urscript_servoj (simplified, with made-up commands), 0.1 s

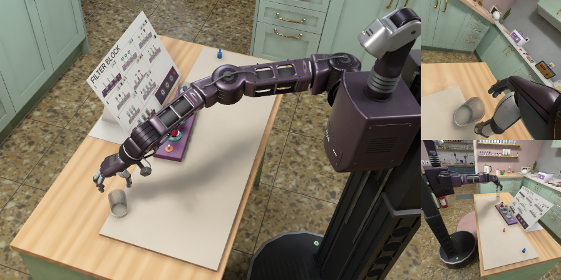R joints 87 6 -108 42 -105 47 -134, 689 -49 123, 1 0 -100, 100 2 1, 60, tips 12 3 104, 20 76 106, 6 75 105, -9 34 56, -18 33 50. Torso joints 685. Base. Camera 562 749 1168, -11 -67 -74, -99 13 4
servoj([1.5170, 0.1127, -1.8783, 0.7289, -1.8396, 0.8290, -2.3385])
rq_move(65)
set_thumb([0.012, 0.003, 0.104])
set_index([0.020, 0.076, 0.106])
set_middle([0.006, 0.075, 0.105])
set_ring([-0.009, 0.034, 0.056])
set_little([-0.018, 0.033, 0.050])
set_torso([0.685])
set_base([0.000, 0.000, 0.0000])

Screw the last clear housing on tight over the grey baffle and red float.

servoj([1.5131, 0.0935, -1.8765, 0.7170, -1.8390, 0.8257, -2.3521])
rq_move(66)
set_thumb([0.013, 0.003, 0.104])
set_middle([0.006, 0.076, 0.105])
set_ring([-0.009, 0.035, 0.055])
set_base([0.000, 0.000, -0.0002])
